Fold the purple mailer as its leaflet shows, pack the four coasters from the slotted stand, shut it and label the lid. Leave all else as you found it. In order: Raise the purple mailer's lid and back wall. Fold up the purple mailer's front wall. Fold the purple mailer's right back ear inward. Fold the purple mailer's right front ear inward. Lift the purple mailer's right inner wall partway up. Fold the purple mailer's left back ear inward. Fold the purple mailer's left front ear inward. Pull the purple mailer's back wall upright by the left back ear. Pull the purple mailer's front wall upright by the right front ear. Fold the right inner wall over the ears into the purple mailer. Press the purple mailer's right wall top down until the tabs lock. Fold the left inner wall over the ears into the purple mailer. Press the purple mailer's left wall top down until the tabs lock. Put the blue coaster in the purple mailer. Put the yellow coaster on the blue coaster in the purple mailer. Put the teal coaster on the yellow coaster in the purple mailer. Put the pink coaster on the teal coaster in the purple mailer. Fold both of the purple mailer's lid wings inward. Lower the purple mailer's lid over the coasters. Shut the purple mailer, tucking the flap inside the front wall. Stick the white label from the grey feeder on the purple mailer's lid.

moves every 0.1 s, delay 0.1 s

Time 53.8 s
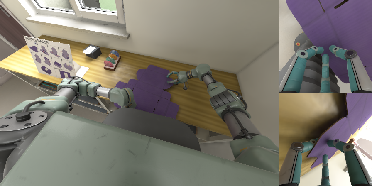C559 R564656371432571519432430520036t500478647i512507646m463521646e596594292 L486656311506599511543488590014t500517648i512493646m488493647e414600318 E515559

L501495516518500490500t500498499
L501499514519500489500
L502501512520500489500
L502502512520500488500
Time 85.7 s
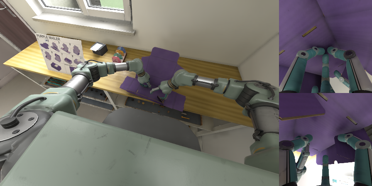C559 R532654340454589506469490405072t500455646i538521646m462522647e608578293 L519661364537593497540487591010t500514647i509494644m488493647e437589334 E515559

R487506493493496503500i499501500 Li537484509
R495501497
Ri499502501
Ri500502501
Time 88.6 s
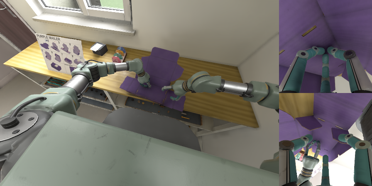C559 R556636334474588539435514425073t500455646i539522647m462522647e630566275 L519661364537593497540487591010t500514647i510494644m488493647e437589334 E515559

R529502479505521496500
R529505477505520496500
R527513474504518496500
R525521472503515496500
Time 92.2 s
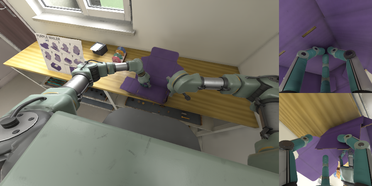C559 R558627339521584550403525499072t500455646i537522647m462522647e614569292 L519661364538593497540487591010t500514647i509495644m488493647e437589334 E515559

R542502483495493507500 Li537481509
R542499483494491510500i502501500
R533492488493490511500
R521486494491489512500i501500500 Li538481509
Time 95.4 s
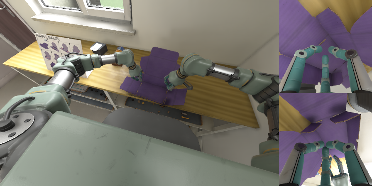C559 R548630343483596522406491468000t500491642i506503641m494503641e614568291 L499647372532594509551475582019t500517647i516491647m485491647e419578332 E515559

R477508509497498501500t500497503i503503503m496503503 L470490511508505504500
R476508510497498501500i500501501m500500501 L470490511507505503500
R477508510497498502500t500505498i494497497m506496497 L470490512507505503500
R477507509498498502500t500498501i503502502m497502502 L471490511507505503500
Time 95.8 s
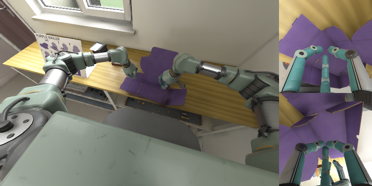C559 R540633347482597517407488466006t500487646i509506645m491505645e607570296 L489644376529595516558470576018t500517647i515491646m485491647e412575330 E515559

R484505506 L480493507
Rt500496502 L490496502503502501500
R499499499500500500500
hold
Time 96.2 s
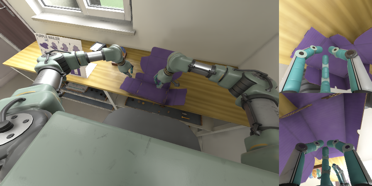C559 R535635349480597516407487465011t500486647i512507646m488507646e603571298 L482642379527594520561467572018t500517647i515491646m485491647e408574328 E515559

L501498499
R501499499
hold
L501498499
hold
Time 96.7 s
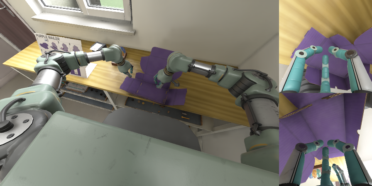C559 R535635349480597515407487465012t500486647i512507647m488507647e603571298 L482642379527594520561467572018t500517647i515491646m485491647e408574328 E515559

hold
R503514500 L502500501t500508500i507496500m492496500
R504528501 L503502503t500517500i515492500m485492500
R506540502 L504504505t500522500i521488500m479488500
R505542502 L505505506t500520500i518489500m482490500
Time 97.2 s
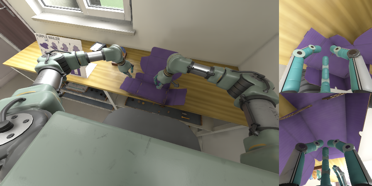C559 R536641350480597515407487465012t500486647i512507647m488507647e602576297 L483642380527594520561467572040t500529647i524486646m476486647e410574329 E515559

R506543501 L505505506
R505542500 L505504506
R504534500 L504504506
R502524499 L504504505i501500500
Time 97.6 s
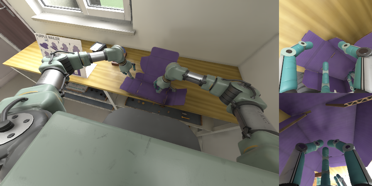C559 R537656351480597515407487465012t500486647i512507647m488507647e600586294 L484645382527594520561467572073t500545647i538478646m462478647e412576330 E515559

R501517499 L504505505
R500514498 L505504505
R500515498 L504504506
R499519498 L504505506
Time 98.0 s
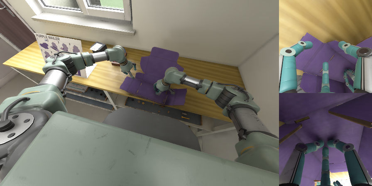C559 R538661351480597516407487465010t500488645i511508646m488507647e599588294 L486646385527594520561467572073t500545647i539478646m461478647e415577331 E515559

R498519498499499500500t500497502i502499501 L504506507
Rt500495503i504498502 L504507508
Rt500496502i502497501m503498498 L504506509
Rt500499501i499495499m507496496 L504506508
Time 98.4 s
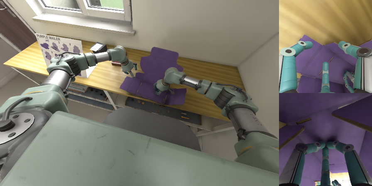C559 R538662353481597517407488465007t500490643i508508644m488507647e598589296 L487649388527594520561467572073t500545647i539478646m461478647e418579333 E515559

Rt500500501i497495499m508495496
Rt500502501i496494498m509495495
R496514495i496494498m509495495
Ri496495498
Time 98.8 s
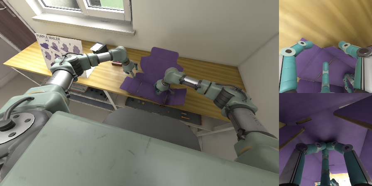C559 R538662353481597517407488465000t500494641i504505642m492504644e598589295 L488650389527594520561467572073t500545647i539478646m461478647e419579333 E515559

Ri497496499m508496496
Rm507497496
Rt500499502i498496499
L500500501
Rm506497497
Rt500498503i499496500 L500500501
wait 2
L503510498
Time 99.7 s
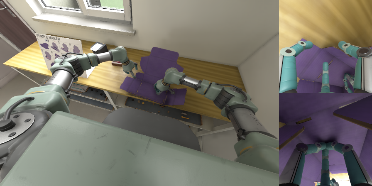C559 R538662353481597517407488464000t500494641i504505642m492504644e598589295 L488650390527594520561467572073t500545647i539478646m461478647e420579333 E515559

L506520495
L508528493
Ri499497500 L509527493
L506519495
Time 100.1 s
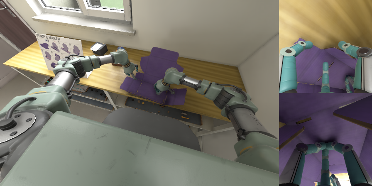C559 R538662353481597517407488464000t500494641i504505642m492504644e598589295 L490657388527594520561467572073t500545647i539478646m461478647e422584332 E515559

L503508495
Rm505498497 L497498485499499500500
L494492473497499500500i500498501
L495485463496498500500
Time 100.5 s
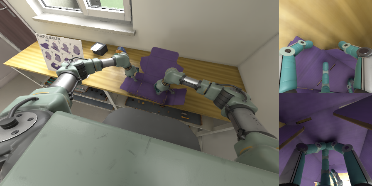C559 R538662353481597517407488464000t500494641i504505642m492504644e598589295 L490659385526594520561467572074t500546647i539479646m461478647e420584331 E515559

L501482459495497500500t500498500
L511483460494494500500
L519486464493491500500
L525491469491486499500
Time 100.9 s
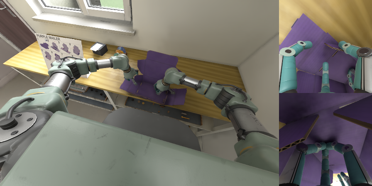C559 R538662353481597517407488465000t500494641i504505642m492504644e598589295 L491653372525595517557471577074t500545647i539477647m461478647e416581331 E515559

L529494474490483498500
L531498480489481498500t500499499
L533501484489480498500
L535506489489480499500
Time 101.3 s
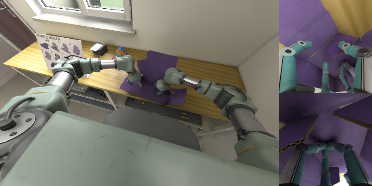C559 R538662353481597517407488464000t500494641i504505642m492504644e598589295 L501652363525596511539480590074t500544646i539477647m461478647e423582333 E515559

L538509494490482499500
L538515504493488499500t500501500
L534518511t500501501
L523515511t500502501
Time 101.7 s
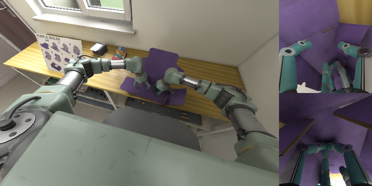C559 R538662353481597517407488464000t500494641i504505642m492504644e598589295 L512655361524597505521490597073t500543646i539477647m461478647e433584335 E515559

L511508507
L502502503501500500500
Lt500504501
Li499501500
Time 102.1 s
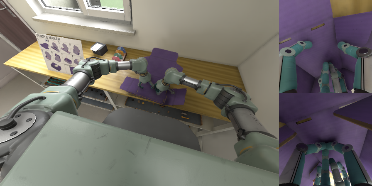C559 R538662353481597517407488464000t500494641i504505642m492504644e598589295 L518659364524597505520490598073t500543647i539477646m461478647e440586336 E515559

L499500501
Lt500504500
L498498500
L491490496
